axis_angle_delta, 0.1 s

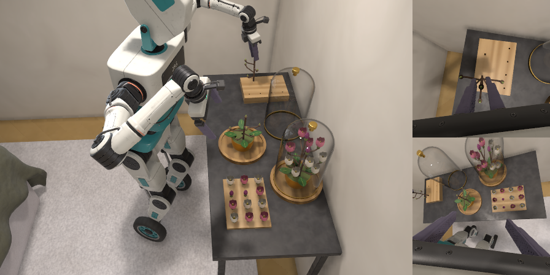R 385 -191 446, 21 37 -90, 18 -92 -34, 128. L 350 520 206, 19 15 -97, 66 -75 1, 24. Base. Camera 677 -1008 1336, -24 61 -75, 93 36 -1

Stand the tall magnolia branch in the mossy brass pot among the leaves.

left position: 0.0 0.0 0.0; rotation: -0.77 -0.61 -0.18 0.1; gripper: 2.0
base: 0.0 0.0 0.0
